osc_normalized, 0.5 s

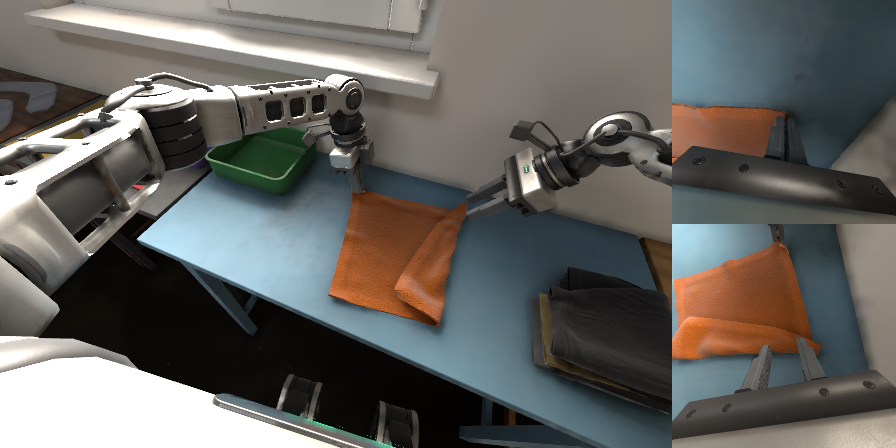R 514 -163 859, 4 56 -83, 100 -6 1, 36. L 558 79 815, -3 -20 -98, 99 -15 0, 2. Base. Head 14 52. Camera 113 18 1234, 60 15 -78, 25 -97 0

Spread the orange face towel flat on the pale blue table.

[-0.150, 0.053, 0.176, -0.226, -0.031, 0.389, 0.35, 0.009, -0.004, -0.009, 0.000, 0.000, 0.000, 0.95, 0.000, 0.000, 0.000, 0.000, 0.000]
